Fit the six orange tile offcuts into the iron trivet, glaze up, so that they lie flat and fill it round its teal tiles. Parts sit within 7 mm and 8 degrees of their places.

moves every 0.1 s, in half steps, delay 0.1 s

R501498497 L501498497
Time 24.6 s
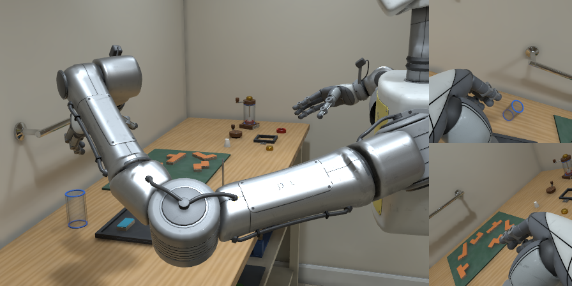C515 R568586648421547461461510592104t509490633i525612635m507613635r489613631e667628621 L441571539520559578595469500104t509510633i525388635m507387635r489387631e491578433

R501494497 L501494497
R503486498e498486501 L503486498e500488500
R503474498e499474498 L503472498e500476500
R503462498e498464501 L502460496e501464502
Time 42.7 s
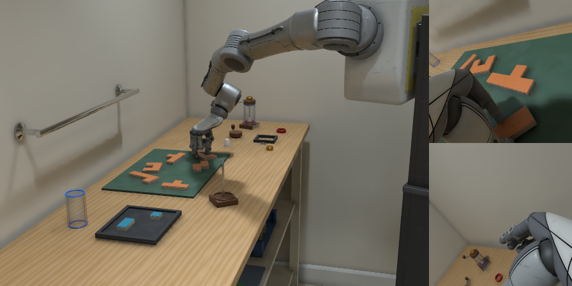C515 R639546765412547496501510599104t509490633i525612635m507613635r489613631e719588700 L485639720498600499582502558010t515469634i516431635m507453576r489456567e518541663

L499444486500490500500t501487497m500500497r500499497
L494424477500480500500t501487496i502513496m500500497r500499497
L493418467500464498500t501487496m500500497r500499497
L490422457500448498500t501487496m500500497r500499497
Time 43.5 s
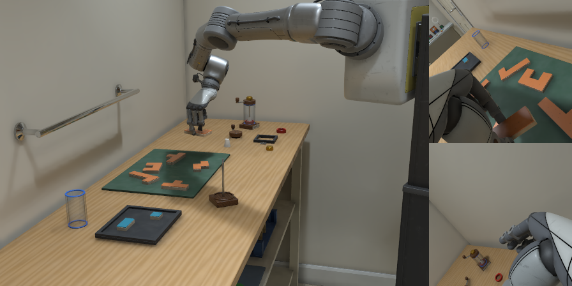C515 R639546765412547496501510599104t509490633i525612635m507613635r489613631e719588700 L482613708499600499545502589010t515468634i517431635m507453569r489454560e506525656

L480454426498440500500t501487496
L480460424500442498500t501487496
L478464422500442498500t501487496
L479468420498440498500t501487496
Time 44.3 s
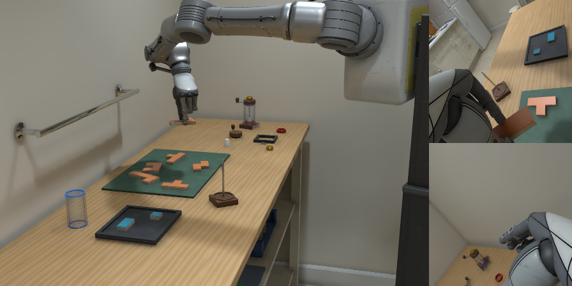C515 R639546765412547496501510599104t509490633i525612635m507613635r489613631e719588700 L473597676500600498459502591011t515469634i517431635m507452568r489453560e486518627

L477490414500442498500t501487496
L477494416500442500500t501487496
L477498416498442500500t501487497e485502410
L477500416500442498500t500487497e490502407
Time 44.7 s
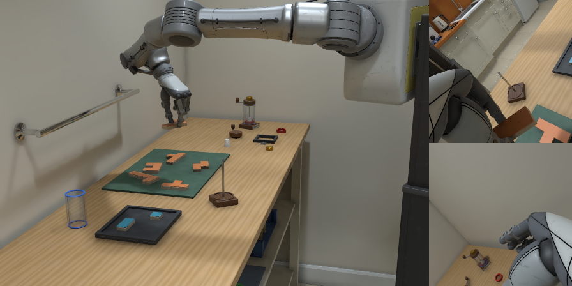C515 R639546764412547496501510599104t509490633i525612635m507613635r489613631e719588700 L467595656501600499421501561011t515468634i517431635m507452568r489453560e480518600

L479504416500442498500t500487497e494504403
L479508416500442498500t500487496e500504404
L479512418500442500500t500487496
L479516420500444500500t500487496
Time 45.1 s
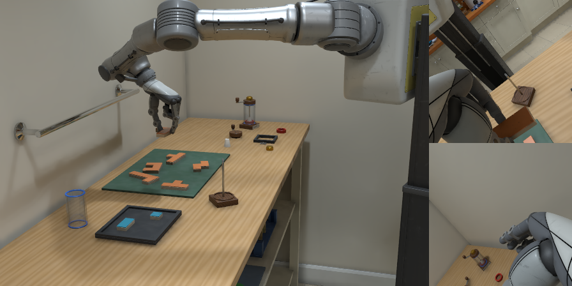C515 R639546764412547496501510599104t509490633i525612635m507613635r489613631e719588700 L462597637502600499402502520011t515468634i517431635m507452568r489453560e479518579

L479520420502444500500t500487497
L478524422502442500500t500487497
L480528422500442500500t500487497
L482532424500444500500t500487496
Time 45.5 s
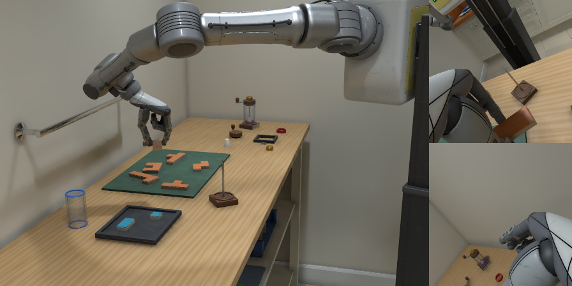C515 R639545764412547496501510599104t509490633i525612635m507613635r489613631e719588700 L457601622502600500402502481011t515469634i517432635m507452568r489453560e482520564

L482538430502444500500t500487496
L484544432502442502500t500487496
L485552437500444502500t500487496
L487556443500444500500t500487497
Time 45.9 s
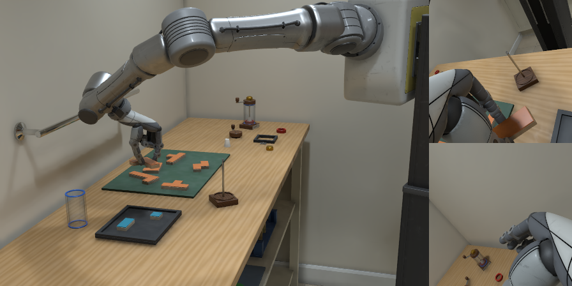C515 R639545764412547496501510599104t509490633i525612635m507613635r489613631e719588700 L453612605502600501423502437011t515469634i517432635m507452568r489453560e490524545

L488562451502444500500t500487497
L491566459500444502500t500487497
L494562471500452502500t500487496e520518472
L498554482500460502500t500487496e514518481
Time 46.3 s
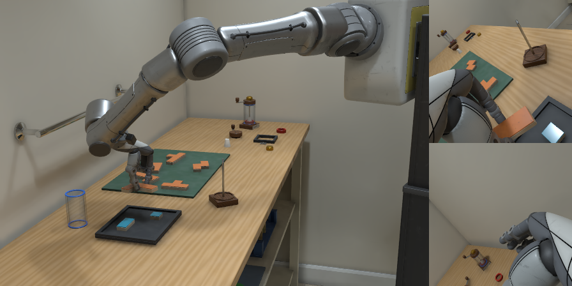C515 R639545764412547497501510599104t509490633i525612635m507613635r489613631e719588700 L450624595502600501452502413011t515469634i517432635m507452568r489453560e494528538

L501538490500472502500t500487496e509516487
L502522496502484502500t500487496e509506491
Lt500487497e502506496
L504500500500498502500t500487497
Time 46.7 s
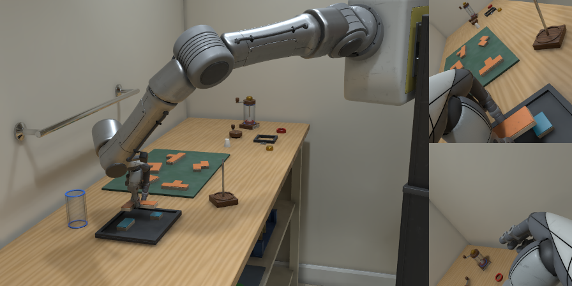C515 R639545764412547497501510599104t509490633i525612635m507613635r489613631e719588700 L449633592501600502473503404011t515469634i517432635m507452568r489453560e496531535

L504498502500500502500t500487497
Lt500487496
L502498502t500487496
L499498506500500502500t500487496
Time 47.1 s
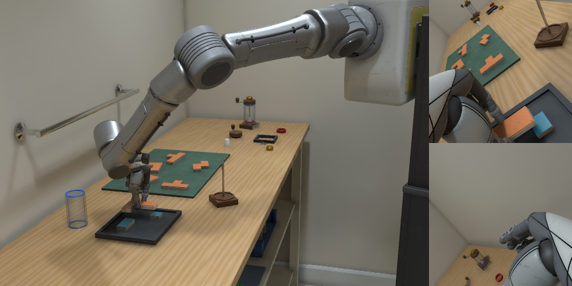C515 R639545764412547497501510599104t509490633i525612635m507613635r489613631e719588700 L449634593501600502473502404011t515469634i517432635m507452568r489453560e496531535

L499498514t500487497
L496500522500500504500t500487497
L496504526499500506500t500487497
L498510522t500487496
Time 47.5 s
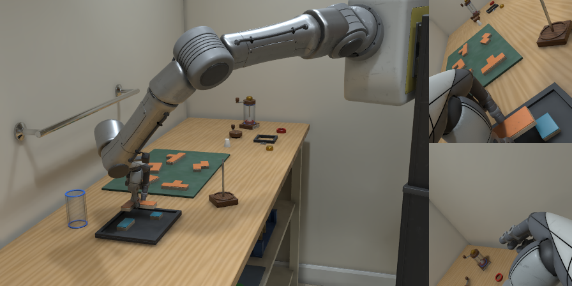C515 R639545764412547497501510599104t509490633i525612635m507613635r489613631e719588700 L448634595499600502473502404011t515469634i517432635m507452568r489453560e495532536

L499514514500500502500t500487496
L499514506t500487496
L502510500t500490498i501510498
L502506498t500497499i500503499
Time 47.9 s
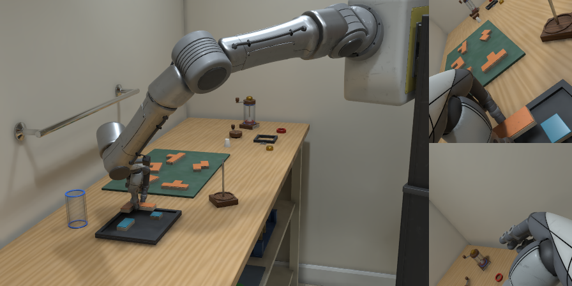C515 R639545764412547497501510599104t509490633i525612635m507613635r489613631e719588700 L447638599497600502473501404011t515469634i517431635m507452568r489453560e494535538

Lt500501500i500500499
Li500499500
L502496500
Lt500501500i500499500
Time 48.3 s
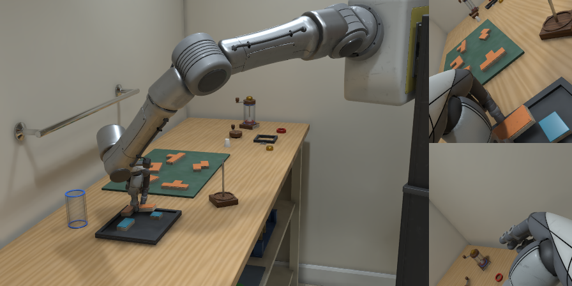C515 R639545764412547497501510599104t509490633i525612635m507613635r489613631e719588700 L447638599497600502473501404014t515470634i516430635m507452568r489453560e494535538

Lt499503500i500497500
Lt499504500i500495500m500501505r500502505
Lm500501506
Lm500500506r500501507
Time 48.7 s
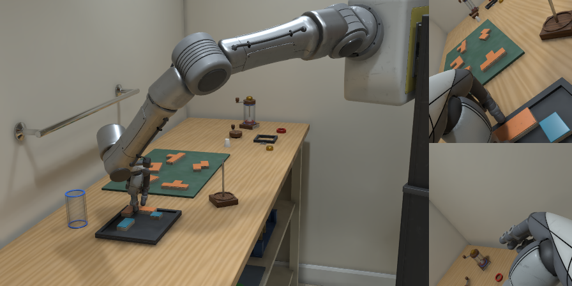C515 R639545764412547497501510599104t509490633i525612635m507613635r489613631e719588700 L447638599497600502473501404018t515473634i516426636m507453571r489455563e494535538

Lm500500507r500501506
L502498500r500501505
L504498502m500501504r500501503
Lm500500502
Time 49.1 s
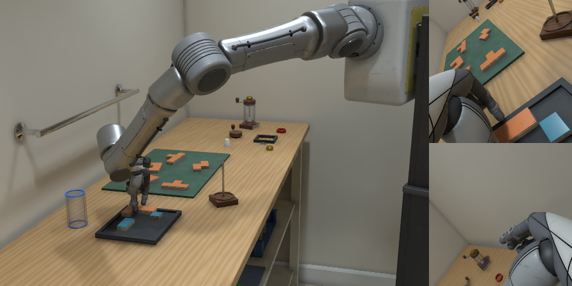C515 R639545764412547497501510599104t509490633i525612635m507613635r489613631e719588700 L447638599497600502473501404019t515474634i517424636m507453579r489456570e494535538

Lr500500501
hold
hold
L502484500t500504500i500497500
L504466504500498500500t499507500i500493500
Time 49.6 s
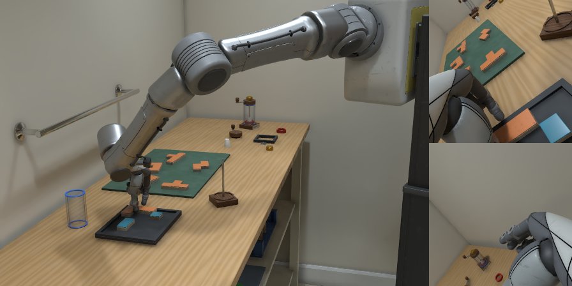C515 R639545764412547497501510599104t509490633i525612635m507613635r489613631e719588700 L448638599497600502473501404020t514474634i517424636m507453580r489457571e494535538

L509442517500486498500t499510500i500490500
L514420529499472494500t498510500i499489500
L522414548499460490500t499509500i500491500
L531418565499452488500
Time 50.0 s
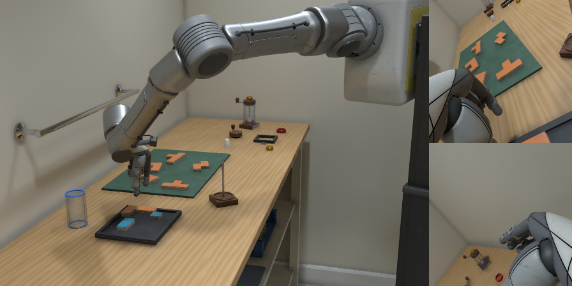C515 R639545764412547497502510599104t509490633i525612635m507613635r489613631e719588700 L450622606501600500493501400039t512487634i516411636m507453580r489457571e496522534

L536428577501448486500
L537440585503446484500
L540454592503448484500
L544464598503448486500
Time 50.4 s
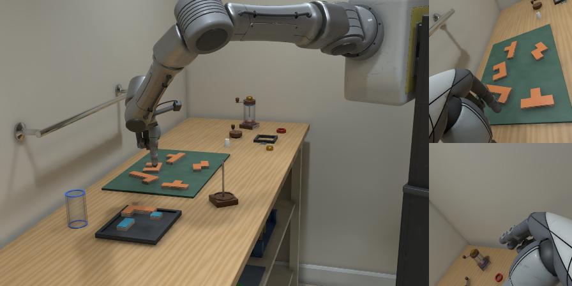C515 R639545764412547497502510599104t509490633i525612635m507613635r489613631e719588701 L459609624511599504532500405043t512490634i517409636m507453580r489457571e495510537

L548474600505448486500
L548480602509446487500
L546490600509446489500e464444619
L544500596509446491500e469478604
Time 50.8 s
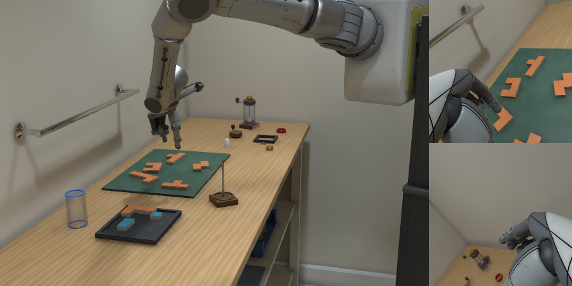C515 R639546764412547497502510599104t509490633i525612635m507613635r489613631e719588700 L469605648517597516567500426043t512490634i517409636m507453580r489457571e487496559

L545518590507446491500e470520590
L546526592511448493500e471558584
L547538588510448495500e472590576
L545550586512446495500e476620572
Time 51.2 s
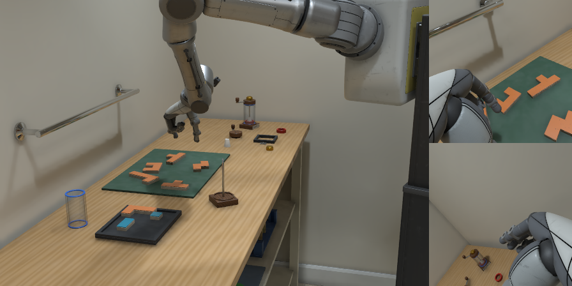C515 R639545764412547497502510599104t509490633i525612635m507613635r489613631e719588700 L478610669514595528591499458043t512490634i517409636m507453580r489457571e481505578

Re498500502 L543564580514446495500e486648567
L538574569514448497500e501664560
L530576549512454497500e515658541
L520570530510462499500e526644524
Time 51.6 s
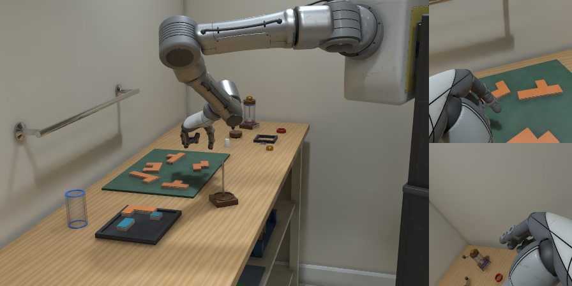C515 R639546765412547497502510599104t509490633i525612635m507613635r489613631e718588700 L485622684506592539599498490043t512490634i517409636m507453580r489457571e479529589

L511552515508472501500e525606510
L504534504506482501500e520566504
L500518498
L500506496
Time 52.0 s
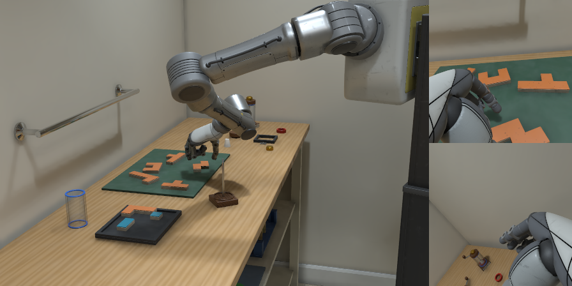C515 R639546764412547497501510599104t509490633i525612635m507613635r489613631e718588700 L487632687498590544600498508043t512490634i517409636m507453580r489457571e484551593

hold
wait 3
L498498496
hold
L498500498
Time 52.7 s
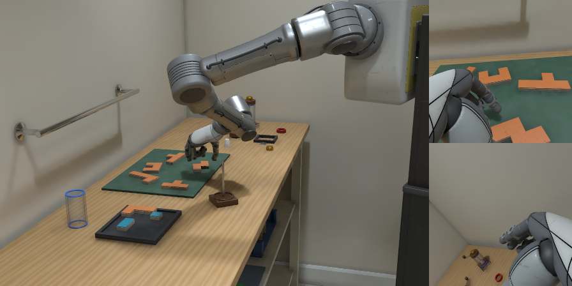C515 R639546765412547497501510599104t509490633i525612635m507613635r489613631e718588700 L487632687498590544600498508043t512490634i517409636m507453580r489457571e484552592

hold
hold
L499500506
L499502514502498500500e507522507
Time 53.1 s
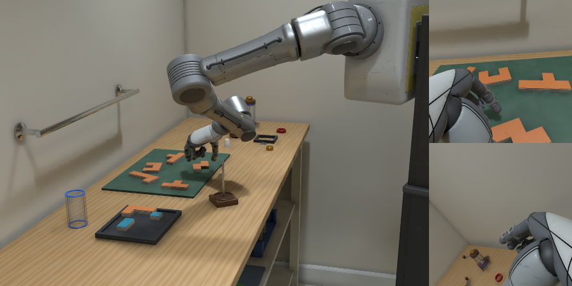C515 R639546764412547497501510599104t509490633i525612635m507613635r489613631e718588700 L487633687498590544600498508043t512490634i517409636m507453580r489457571e484552593

L498510522e514538505
L498518524e519548508
L499522516e520548500
L500526504t500498500i499501500e521546494
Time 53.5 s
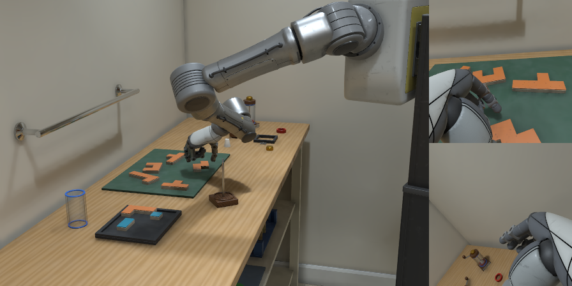C515 R639546765412547497501510599104t509490633i525612635m507613635r489613631e718588700 L486635692498589545600498509043t512490634i517409636m507453580r489457571e487559594

L498520498t501495500i500504500e515530493
L500512496i500504500
Li500504500
Li500505500
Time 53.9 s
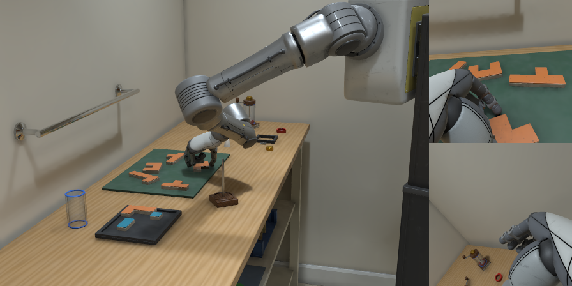C515 R639546764412547497501510599104t509490633i525612635m507613635r489613631e718588700 L486640693498589545600498509037t513485634i516412636m507453580r489457571e490566592

Lt500499500i500505500
Lt500499500i500505500
Lt500498500i500501500
Lt500498500i500504500
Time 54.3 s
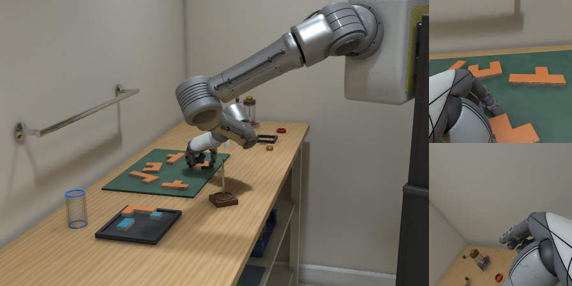C515 R639546764412547497501510599104t509490633i525612635m507613635r489613631e718588700 L486640692498589545600498509034t513485634i516417636m507453580r489457571e490566592

Lt500493499i501508499m500500498r500500498
Lt500488499i501513498m500500496r500500497
Lt500488499r500500497
L500494498t501486498i501514497m500500497r500500497
L500480498t501486498m500500497r500500497
L501464494t501486498i502514498m500500497r500500497
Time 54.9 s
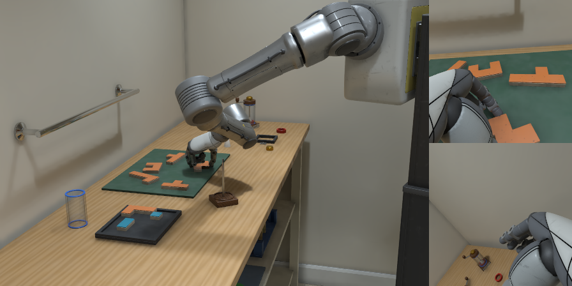C515 R639546765412547497501510599104t509490633i525612635m507613635r489613631e718588700 L486639693498589545600498509032t513484634i516419635m507453575r489456567e490565592

L494440477500502500500t501486498i502513498m500500497r500499497e482462476
L485420459500504500500t501486498m500500497r500499497e474440454
L475416434500506500500t501486498m500500497r500499497e474430426
L469422415500510500500t501486498m500500497r500499497e482424402
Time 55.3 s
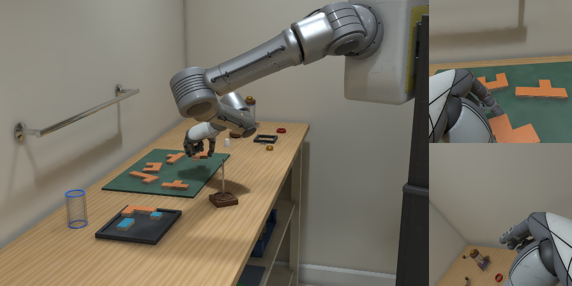C515 R639546765412547496501510599104t509490633i525612635m507613635r489613631e718588700 L484628688498589545600498508032t513484634i517419635m507453572r489456564e486558587

L464432403500512500500t501486498m500499497e493422387
L463446395500510500500t501486498r500499499e506424382
L461458388500510498500t501486498m500499499r500499499e520428379
L459466386500510498500t501486498e532428382
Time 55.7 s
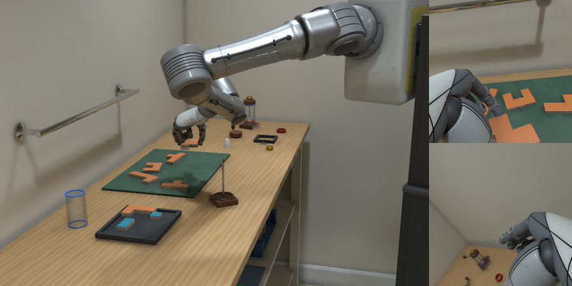C515 R639546764412547496501510599104t509490633i525612635m507613635r489613631e718588700 L476612665502589545600498499032t513484634i517419635m507452568r489454561e486537556

L459472386500510500500t501487499e542428387
L459478386500510500500t501486498e549430398
L459484386500510500500t501486498e552430410
L460490384500510500500t501486498
